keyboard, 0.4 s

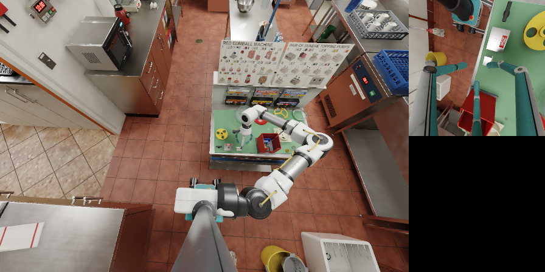R 286 987 361, 7 96 -28, 31 25 92, 56, tips 0 -34 199, 30 17 199, -30 17 199. Base. Camera 2023, 0 92 40, 100 0 0

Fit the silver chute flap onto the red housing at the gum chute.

> d6 f69 s4 k3 q10 j6
